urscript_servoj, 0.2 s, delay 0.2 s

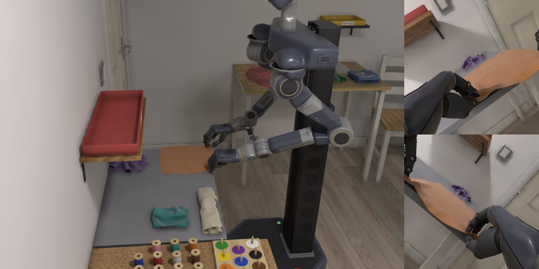R joints -36 -48 2 107 66 24 -55, 312 -140 6, 55 11 -83, 81 17 56, 3, tips 16 42 121, 23 61 124, 6 60 123, -10 40 63, -21 40 57. L joints -3 -44 -12 111 34 -3 -36, 318 79 17, 43 -22 -87, -87 15 -47, 0, tips 17 -50 121, 27 -54 126, 6 -48 122, -10 -43 56, -22 -41 51. Torso joints 579. Base. Camera 515 1616 942, -8 -89 -44, -100 9 0
servoj([-0.6364, -0.8339, 0.0294, 1.8603, 1.1550, 0.4158, -0.9600]) # right
rq_move(246) # right
set_thumb([0.016, 0.042, 0.121]) # right
set_index([0.023, 0.061, 0.124]) # right
set_middle([0.006, 0.060, 0.123]) # right
set_ring([-0.010, 0.040, 0.063]) # right
set_little([-0.021, 0.040, 0.057]) # right
servoj([-0.0525, -0.7747, -0.2028, 1.9418, 0.5984, -0.0542, -0.6323]) # left
rq_move(255) # left
set_thumb([0.017, -0.050, 0.121]) # left
set_index([0.027, -0.054, 0.126]) # left
set_middle([0.006, -0.048, 0.122]) # left
set_ring([-0.010, -0.043, 0.056]) # left
set_little([-0.022, -0.041, 0.051]) # left
set_torso([0.579])
set_base([0.000, 0.000, 0.0000])

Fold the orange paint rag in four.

servoj([-0.6307, -0.8367, 0.0306, 1.8675, 1.1578, 0.4086, -0.9656]) # right
rq_move(255) # right
set_thumb([0.017, 0.051, 0.118]) # right
set_index([0.022, 0.054, 0.122]) # right
set_middle([0.006, 0.053, 0.121]) # right
set_ring([-0.010, 0.040, 0.058]) # right
set_little([-0.021, 0.040, 0.053]) # right
servoj([-0.0512, -0.7747, -0.2034, 1.9418, 0.5979, -0.0547, -0.6326]) # left
set_thumb([0.018, -0.066, 0.112]) # left
set_index([0.021, -0.039, 0.119]) # left
set_middle([0.005, -0.042, 0.118]) # left
set_ring([-0.011, -0.043, 0.056]) # left
set_little([-0.021, -0.041, 0.051]) # left
set_base([0.000, 0.000, -0.0003])
